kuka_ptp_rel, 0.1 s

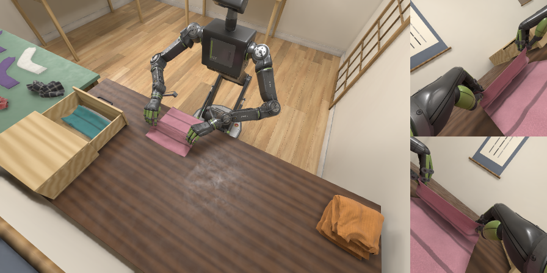R joints 43 39 -51 96 7 -26 49, 638 -129 68, 63 27 -73, 67 28 69, 0, tips 12 50 123, 23 51 126, 2 54 127, -12 47 121, -28 49 110. L joints 47 38 -56 95 14 -21 44, 633 90 73, 60 -34 -72, -62 37 -69, 0, tips 14 -41 121, 21 -47 125, 4 -45 124, -13 -46 122, -27 -48 109. Torso joints 314. Base. Camera 1072 392 886, -51 -24 -83, -49 87 5

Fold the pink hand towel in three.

R: PTP_REL {A1 -2.46, A2 -0.16, A3 1.50, A4 0.66, A5 -2.14, A6 1.39, A7 0.43}
L: PTP_REL {A1 -2.85, A2 -0.20, A3 1.98, A4 1.06, A5 -2.54, A6 0.55, A7 0.22}
